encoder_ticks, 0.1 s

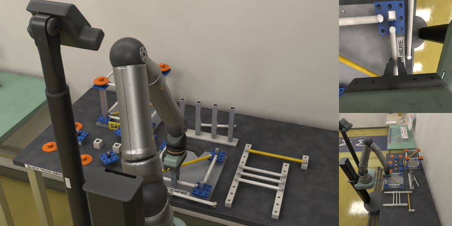R joints -43 22 -43 143 29 31 66, 318 22 38, -12 -1 -99, -99 0 12, 11. Torso joints 530. Base. Camera -717 -370 1032, 78 31 -54, 35 -93 -2
1555,2294,1564,3674,2375,2401,2797,11,530,0,0,2048

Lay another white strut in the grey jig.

1555,2295,1564,3674,2375,2401,2797,25,530,0,0,2048
